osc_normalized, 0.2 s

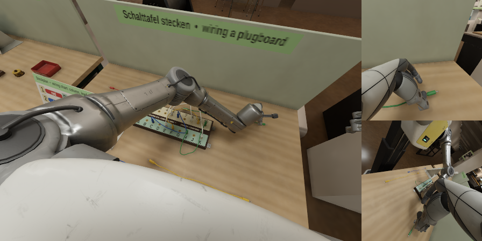R 446 -400 1151, 19 6 -98, -32 95 0, 12, tips 16 31 122, 18 71 124, 7 47 80, -11 44 72. L 635 -272 857, 6 -56 -83, -99 -10 0, 13, tips 16 -30 122, 18 -71 124, 7 -47 81, -11 -43 71. Base. Head 19 59. Camera 120 18 1498, 48 17 -86, 32 -95 0

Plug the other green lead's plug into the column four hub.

[0.000, 0.000, 0.000, 0.000, 0.000, 0.000, 0.76, 0.000, 0.000, 0.000, 0.000, 0.000, 0.000, 0.000, 0.000, 0.000, 0.000, 0.000, 0.000, 0.001, -0.011, -0.008, -0.013, -0.002, -0.008, 0.76, 0.000, 0.000, 0.000, 0.000, 0.000, 0.000, 0.000, 0.000, 0.000, 0.000, 0.000, 0.000, -0.001, 0.001, 0.001, 0.000, 0.000]
